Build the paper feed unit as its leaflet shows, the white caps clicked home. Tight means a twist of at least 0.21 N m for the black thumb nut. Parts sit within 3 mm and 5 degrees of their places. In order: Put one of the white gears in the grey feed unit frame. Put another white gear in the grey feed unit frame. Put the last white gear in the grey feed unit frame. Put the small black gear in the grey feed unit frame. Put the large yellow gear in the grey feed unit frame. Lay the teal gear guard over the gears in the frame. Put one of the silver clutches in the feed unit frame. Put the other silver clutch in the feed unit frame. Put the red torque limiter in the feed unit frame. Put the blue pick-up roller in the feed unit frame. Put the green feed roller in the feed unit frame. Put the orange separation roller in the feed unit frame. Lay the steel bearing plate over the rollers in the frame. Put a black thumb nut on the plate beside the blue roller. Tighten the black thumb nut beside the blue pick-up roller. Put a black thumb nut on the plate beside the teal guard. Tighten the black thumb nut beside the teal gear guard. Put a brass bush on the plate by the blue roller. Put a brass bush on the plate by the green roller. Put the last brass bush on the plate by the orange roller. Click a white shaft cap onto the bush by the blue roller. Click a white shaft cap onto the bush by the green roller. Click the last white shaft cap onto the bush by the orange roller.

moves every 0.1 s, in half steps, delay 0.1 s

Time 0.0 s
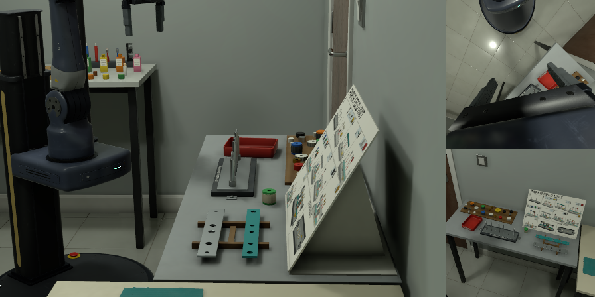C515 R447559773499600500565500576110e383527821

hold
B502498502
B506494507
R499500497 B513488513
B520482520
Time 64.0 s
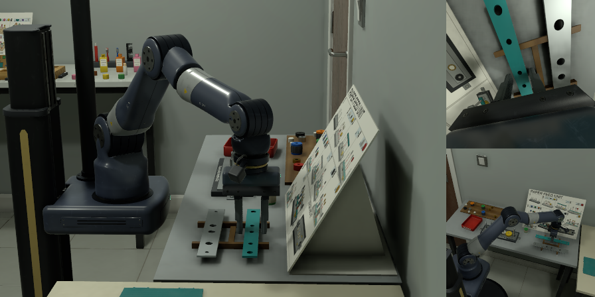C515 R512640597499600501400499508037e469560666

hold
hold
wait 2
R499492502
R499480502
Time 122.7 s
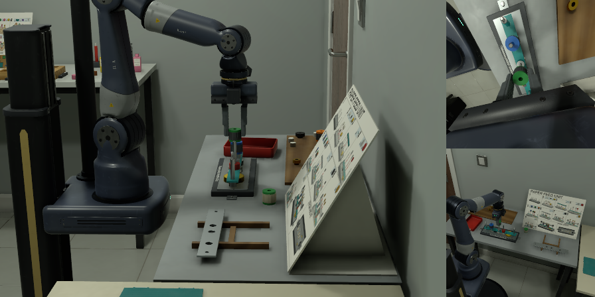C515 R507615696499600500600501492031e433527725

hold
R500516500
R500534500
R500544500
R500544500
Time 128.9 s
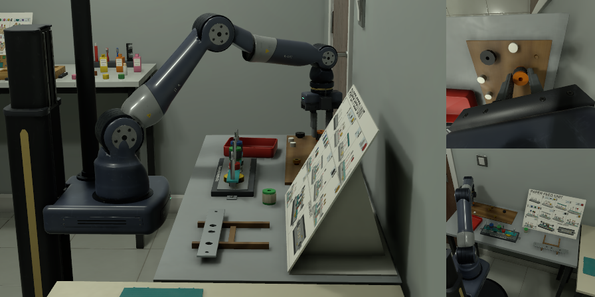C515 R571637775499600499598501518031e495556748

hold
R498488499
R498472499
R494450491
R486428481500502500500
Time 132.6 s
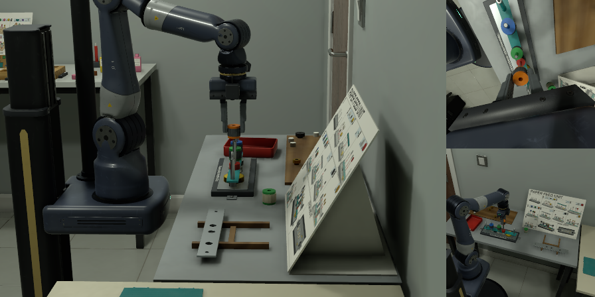C515 R506611688499600500600501492031e435527724

R499506502
R500506500
R498506499
R500506500
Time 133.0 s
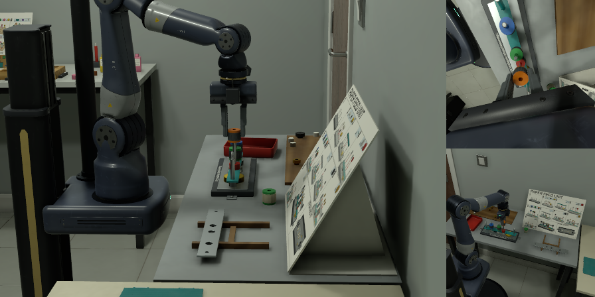C515 R506613688499600500600501492031e435527724

hold
R500502500
R500502500
hold
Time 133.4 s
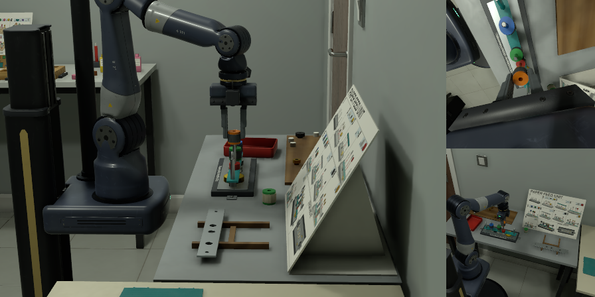C515 R506614688499600500600501492031e435527724

hold
R500510500
R500524500
R500534500
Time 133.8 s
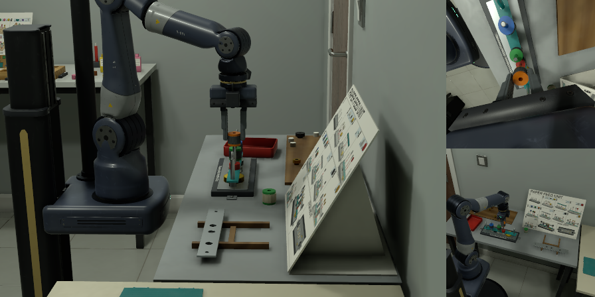C515 R506616688499600500600501492031e436527724

R500540500
R500538500
R500532500
R500522500
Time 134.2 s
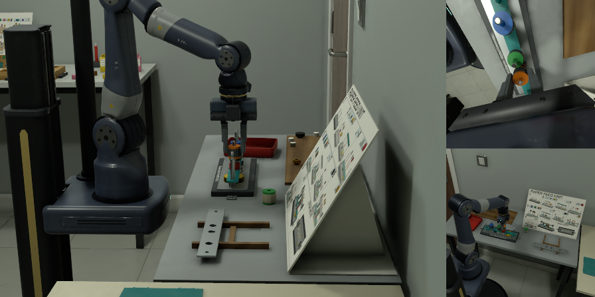C515 R506624688499600500600501492031e439527722

R500516500
hold
hold
hold
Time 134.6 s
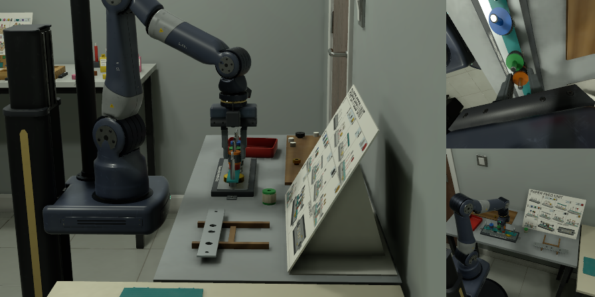C515 R506627688499600500600501492031e440527721

R500500500500500500519
hold
hold
hold
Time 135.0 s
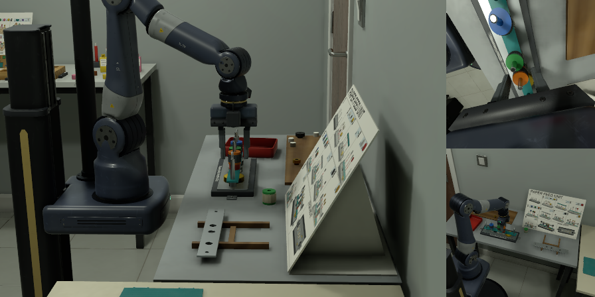C515 R506627688499600500600501492049e440527721

hold
hold
R500490500
R500472500
R499450494
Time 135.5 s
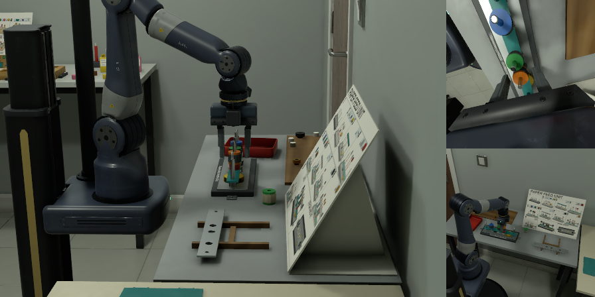C515 R506624688499600500600501492050e439527722

R497428491500496500500
R494432472500482500500
R491456444500458500500
R489480426499440502500
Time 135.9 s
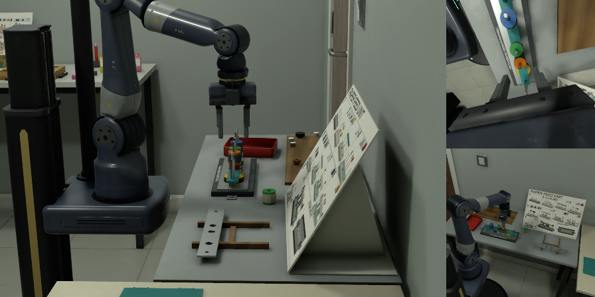C515 R505612684500600500600500502050e436527724

R489494426499436502500
R491498430500436500500
R491500434500436500500
R490502439499436502500
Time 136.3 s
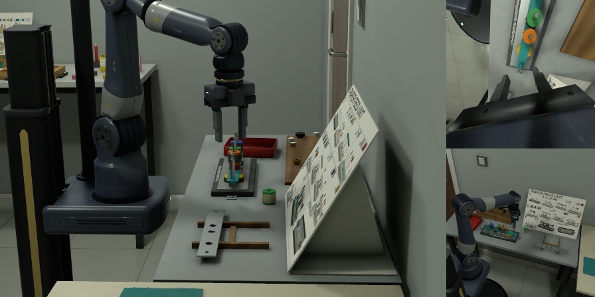C515 R503610668500600501588500548050e440527719

R491504441497434501500
R491506444497434501500
R490508446499436502500
R492512447499436502500
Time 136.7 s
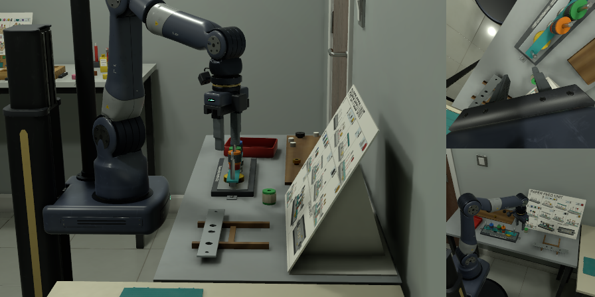C515 R502611655499600500555501583050e444528714

R492512447500436500500
R492512450500436500500
R493514448500434500500
R492514450497436501500
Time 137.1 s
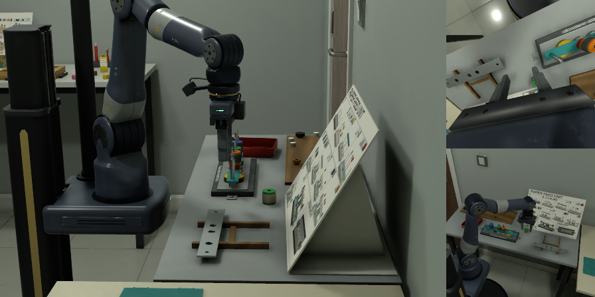C515 R500614644499600500510500600050e448530707

R492514450497436501500
R492514450500436500500
R491516448500436500500
R492514447500434500500
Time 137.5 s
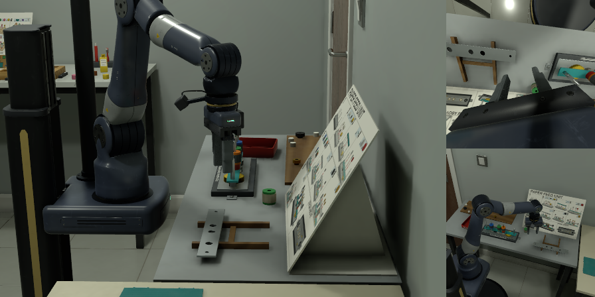C515 R499618633500600500463499593050e451533699

R493514445500436500500
R491516444500436500500
R489516443497436501500
R490518439497436501500
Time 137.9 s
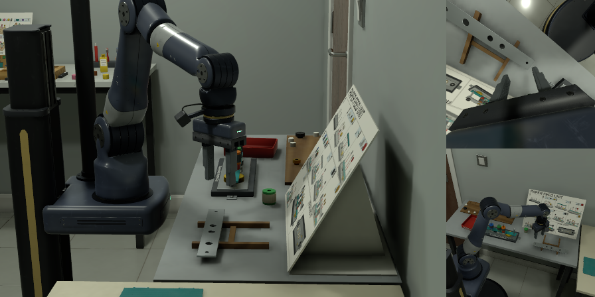C515 R497621620500600501423499564050e454537690

R491518434500436500500
R491518434500440500500
R490518439500446500500
R491514448500460500500
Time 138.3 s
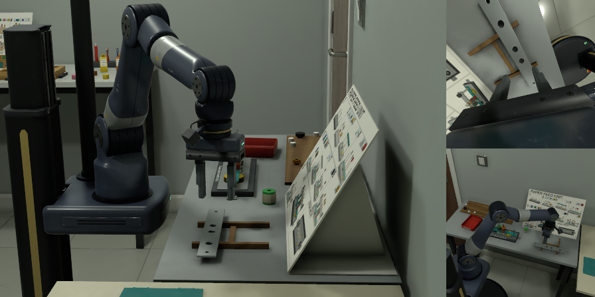C515 R495625606500600501403499524050e456543679

R492510464500476500500
R497504479498490499500
hold
R500500500
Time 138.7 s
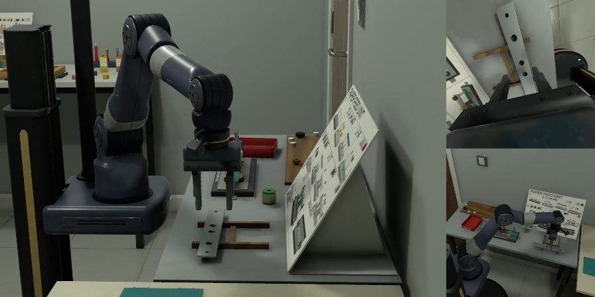C515 R494627599500600501400500508050e457549673

hold
hold
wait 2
R501496503
hold
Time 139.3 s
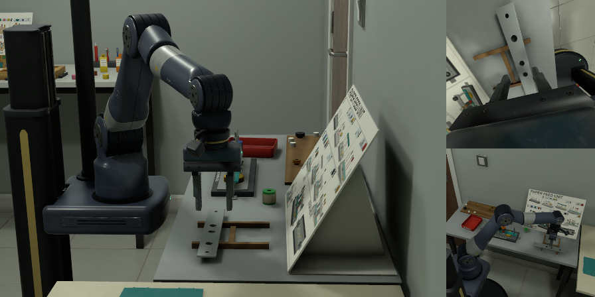C515 R494628599500600501400500508050e457549673

hold
hold
R496510502500500500495
R494522501
R493534500
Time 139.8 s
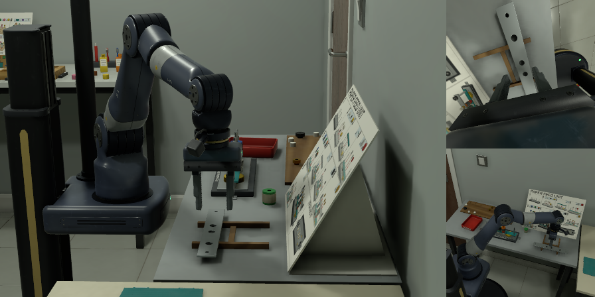C515 R494628599500600501400500508049e457548673

R493540500
R496540499
R497534501
R499522502
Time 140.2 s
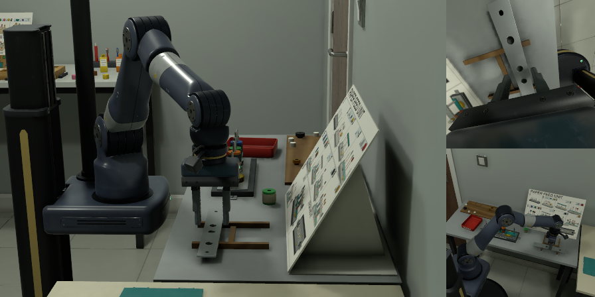C515 R493636599500600501400500508045e458550671

R500512500
R499506502
R499502502
hold
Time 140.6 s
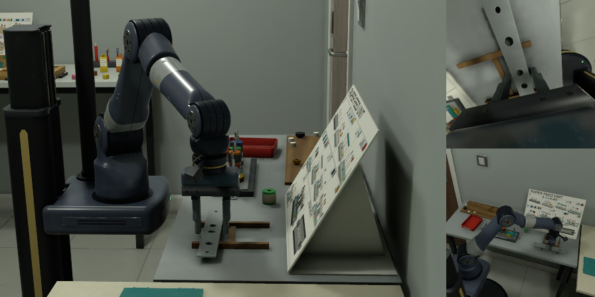C515 R493640599500600501400500508045e458551670

hold
R499500502500500500460
R499500502500500500460
R500498500500500500460
R500498500500500500464
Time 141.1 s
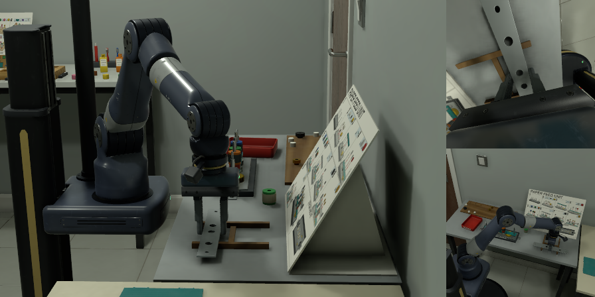C515 R492640599500600501400500508036e458551670

hold
hold
R501490503
R501478503
R499458504500502500500
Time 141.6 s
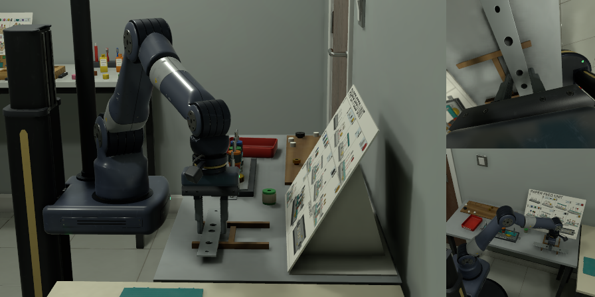C515 R493639599500600501400500508036e458551670

R500436507500508500500
R502422518500522500500
R505426537500542500500
R508438550500556500500
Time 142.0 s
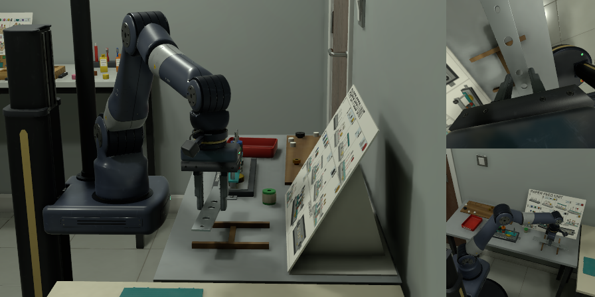C515 R493624603500600501403500525036e456545676

R508452558500562500500
R506462557500560500500
R508468553500560500500
R507470552502560501500
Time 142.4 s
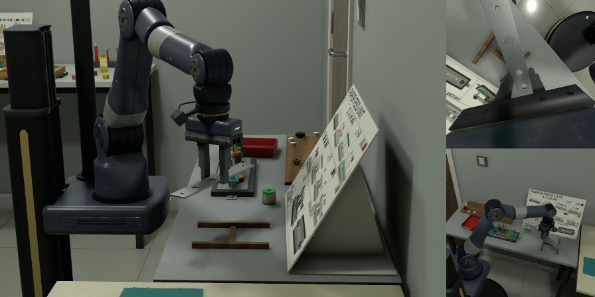C515 R495616614500600500421500562036e454540684

R507474552503560499500
R507478552501562498500
R508482550500562500500
R509484552500560500500
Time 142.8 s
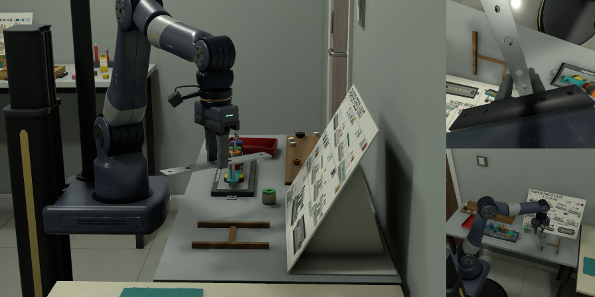C515 R496612625500600501457499590036e452535693

R507488552500560500500
R507494552500562500500
R507498552500562500500
R508498550501560498500
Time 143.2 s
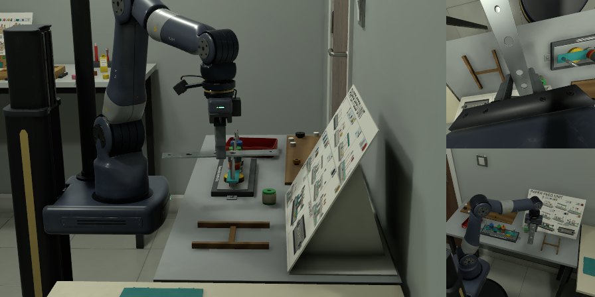C515 R498610636500600500503500600036e449532701

R508498550501560498500
R507498552502562501500
R508498553502562501500
R508498553501560498500
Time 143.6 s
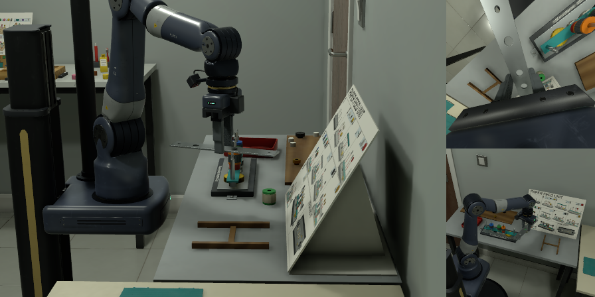C515 R500610647499600500547500588036e447530708

R508498553501560498500
R507498555500560500500
R508500558500560500500
R508498560500562500500
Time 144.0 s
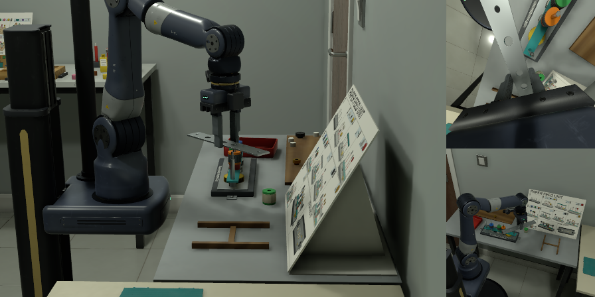C515 R501610659500600500581500558036e443528714

R509498563500562500500
R509500566500560500500
R511500571501560498500
R511498579501552498500
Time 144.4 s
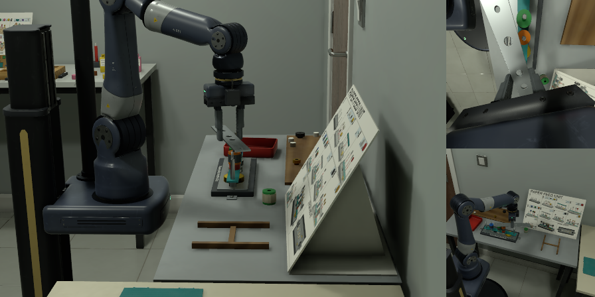C515 R503611673499600499599501516036e439527720

R512498584503536499500
R512502580502520501500
R509508566500508500500
R507514545
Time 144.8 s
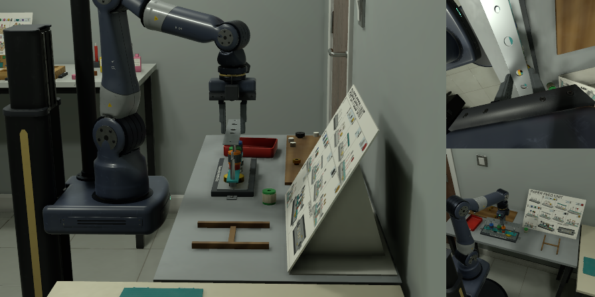C515 R506611690499600499600501492036e434527725

R503518521
R501514506
R500506500
hold
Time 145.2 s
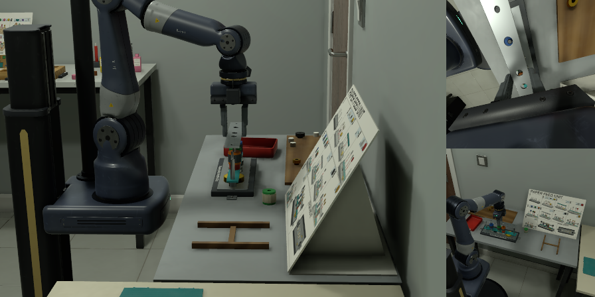C515 R507615695499600499600501492036e433527725

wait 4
R499498497
hold
hold
hold
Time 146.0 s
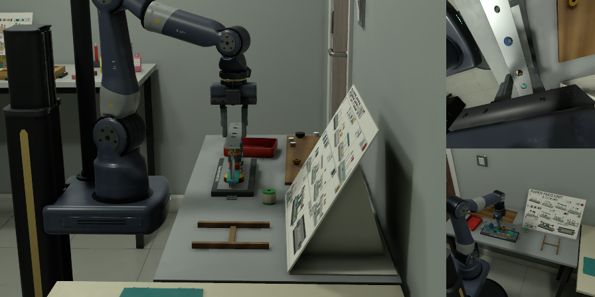C515 R506615694499600499600501492036e433527725

R500502500
R500506500
R500508500
hold
R498502499
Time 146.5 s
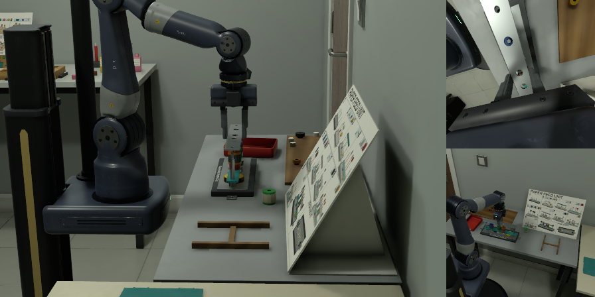C515 R507616694499600499600501492036e434527725

R498502499
R500504500
R500502500
R500502500
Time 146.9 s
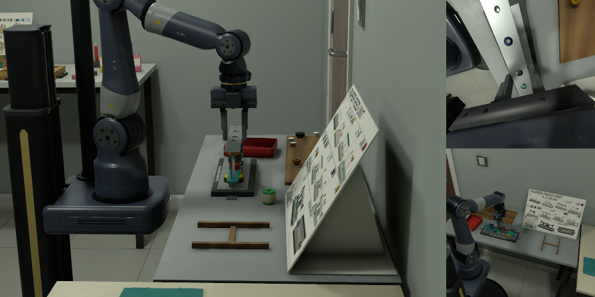C515 R507617694499600499600501492036e434527725

R498502499
hold
hold
hold
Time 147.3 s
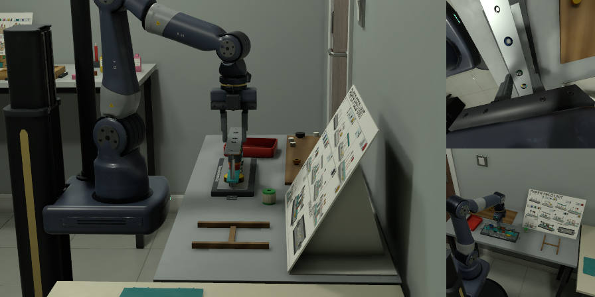C515 R506618694499600499600501492036e435527725

R500508500
R500516500
R500516500
R500512500
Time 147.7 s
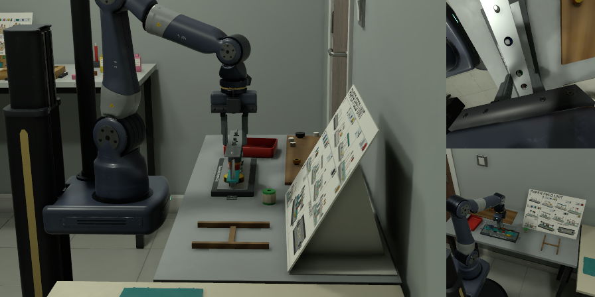C515 R507620694499600499600501492036e435527724

R500506500
hold
R498498499
hold
R498500499500500500510
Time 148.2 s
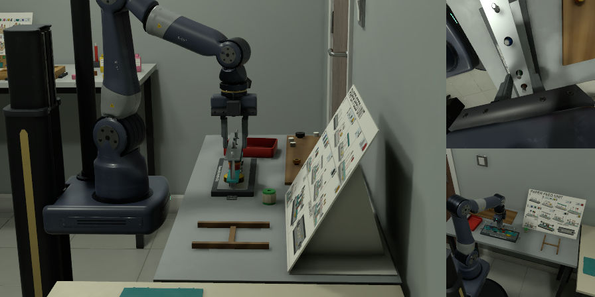C515 R507622694499600500600501492036e436527724

R500500500500500500509
hold
hold
R498498499
R498484499
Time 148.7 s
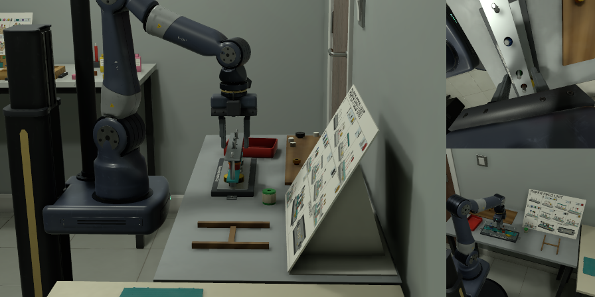C515 R507622694499600500600501492045e436527724

R503468499
R515452503500494500500
R533446505500486500500
R564468508500470500500
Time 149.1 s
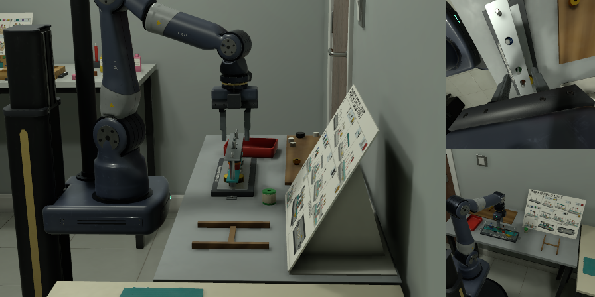C515 R508616694499600499600501494045e435527724

R591498511502454501500
R599520512502446501500
R595528512500442500500
R591532511501440498500
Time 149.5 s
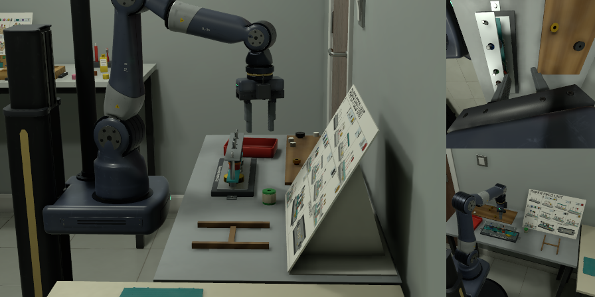C515 R525613697499600500597501524045e448528721

R584532510501442498500
R586534511501440498500
R588534512500442500500
R583534511500448500500
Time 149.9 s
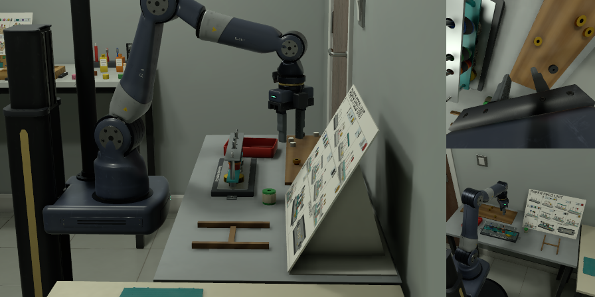C515 R544620699499600500577501564045e467534717

R577532510499454497500
R565526507499464497500
R553518506501474498500
R536512504501486498500
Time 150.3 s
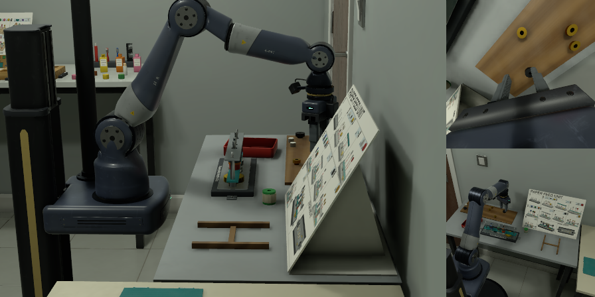C515 R561627702499600500551501586045e482543716

R522508503
R511504502
R502500501500500500500
hold
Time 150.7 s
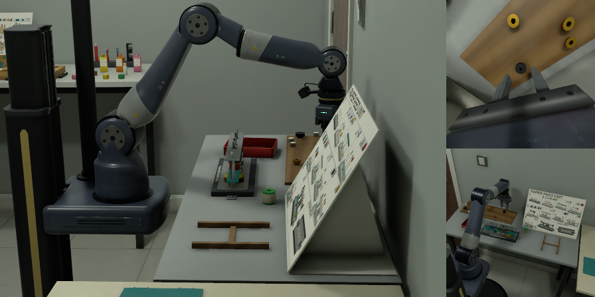C515 R567630703499600500545500589045e487547716

hold
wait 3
R496496499
hold
R498498499
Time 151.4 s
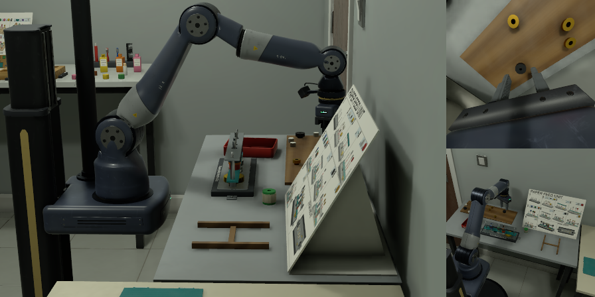C515 R567629703499600500545501589045e487546716

hold
hold
R497512501500500500495
R497528501
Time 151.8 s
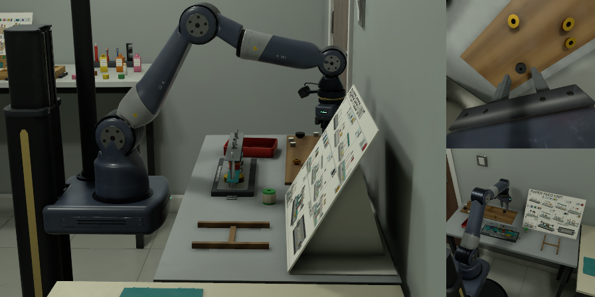C515 R567630702499600500545500589044e487546716

R498538499
R500538500
R500530500
R498518499
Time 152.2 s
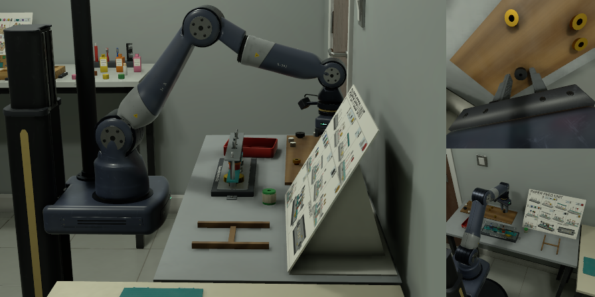C515 R567638703499600500545501589040e489548716

R498508499
hold
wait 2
R498498499500500500460
hold
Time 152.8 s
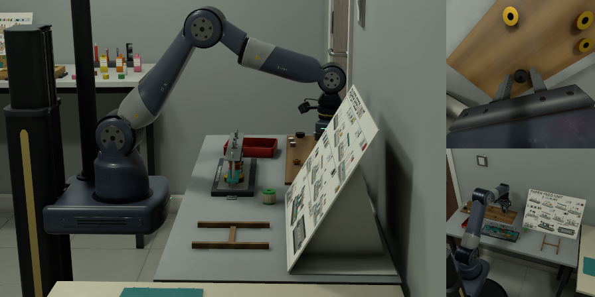C515 R567640703499600500545501589040e490549716

hold
hold
hold
hold
